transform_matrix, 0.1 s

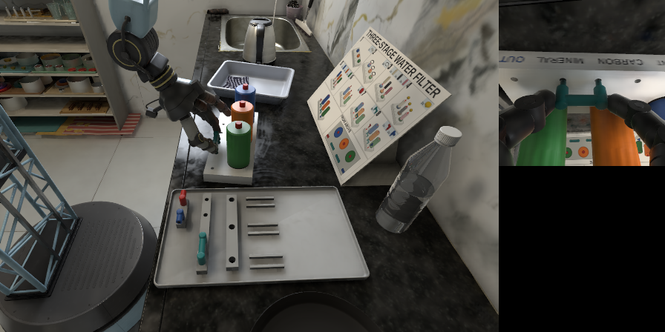R 593 -32 70, 53 -4 -85, 16 99 5, 52, tips 0 -39 176, 30 95 176, 0 36 178, -30 95 176. Base. Camera 618 -618 516, 9 72 -69, 99 -10 3
matrix: -0.834 0.160 0.528 0.593 0.163 0.986 -0.040 -0.032 -0.527 0.053 -0.848 0.070; gripper: 0.052; thumb: 0.000 -0.039 0.176; index: 0.030 0.095 0.176; middle: 0.000 0.036 0.178; ring: -0.030 0.095 0.176
base: 0.000 0.000 0.000

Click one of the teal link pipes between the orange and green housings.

matrix: -0.834 0.160 0.529 0.591 0.163 0.986 -0.040 -0.032 -0.528 0.053 -0.848 0.069; gripper: 0.037; thumb: 0.000 -0.019 0.171; index: 0.030 0.095 0.175; middle: 0.000 0.006 0.169; ring: -0.030 0.094 0.176
